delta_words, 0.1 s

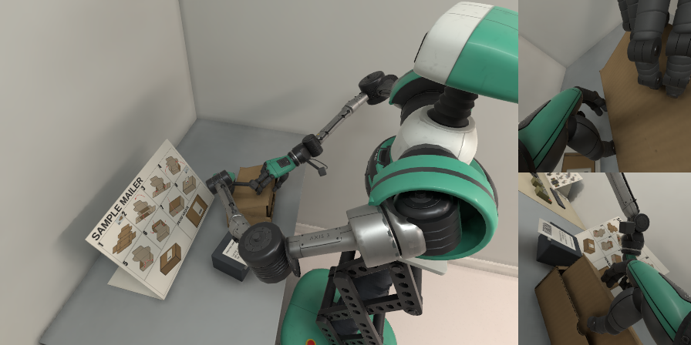R 39 753 697, -43 90 -10, -76 -42 -49, 62, tips 17 6 124, 24 85 126, 6 82 125, -10 41 63, -21 39 57. L -95 801 715, -3 100 8, -2 8 -100, 52, tips 15 -13 124, 23 -80 125, 6 -80 125, -10 -40 66, -21 -40 59. Base. Camera 878, 1 69 72, 100 -2 0

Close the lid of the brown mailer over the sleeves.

R right 5 down 6 near 1 tipaway 3 cw 2 tipright 7 close 5t498503500i501497500r500499501l500500501 L right 0 tipaway 0 open 1t501500500i500499500m500500500r500500500l500500500 B500500500
